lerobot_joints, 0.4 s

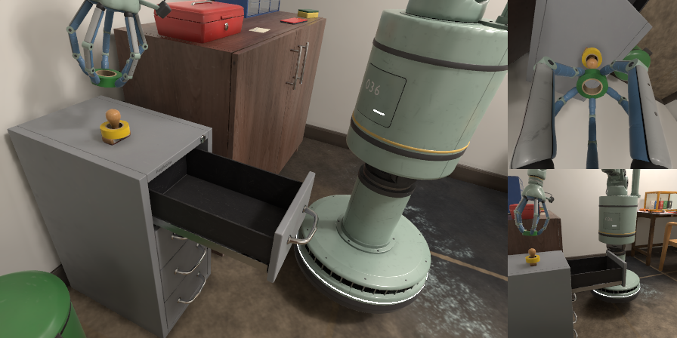R joints -6 28 13 2 -1 24 -43, 727 -161 775, 25 -6 -97, 89 40 21, 55, tips 0 -34 190, 33 -11 190, 20 27 190, -20 27 190, -33 -11 190. Torso joints 46. Camera 676 546 994, -33 -76 -56, -93 35 8
{"j1.pos": -5.9, "j2.pos": 28.0, "j3.pos": 12.9, "j4.pos": 1.7, "j5.pos": -0.8, "j6.pos": 24.5, "j7.pos": -43.0, "grip.pos": 30, "thumb_x.pos": 0.0, "thumb_y.pos": -34.2, "thumb_z.pos": 190.3, "index_x.pos": 32.6, "index_y.pos": -10.6, "index_z.pos": 190.3, "middle_x.pos": 19.8, "middle_y.pos": 27.3, "middle_z.pos": 190.5, "ring_x.pos": -19.7, "ring_y.pos": 27.1, "ring_z.pos": 190.2, "little_x.pos": -32.9, "little_y.pos": -10.7, "little_z.pos": 190.5, "t1.pos": 46.0}

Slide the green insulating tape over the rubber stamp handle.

{"j1.pos": -5.7, "j2.pos": 28.7, "j3.pos": 12.8, "j4.pos": 2.3, "j5.pos": 0.1, "j6.pos": 23.2, "j7.pos": -43.2, "grip.pos": 22, "thumb_x.pos": 0.0, "thumb_y.pos": -20.2, "thumb_z.pos": 186.1, "index_x.pos": 11.5, "index_y.pos": -3.9, "index_z.pos": 184.1, "middle_x.pos": 6.3, "middle_y.pos": 9.0, "middle_z.pos": 184.7, "ring_x.pos": -6.4, "ring_y.pos": 9.0, "ring_z.pos": 184.5, "little_x.pos": -11.5, "little_y.pos": -4.2, "little_z.pos": 184.1, "t1.pos": 46.0}
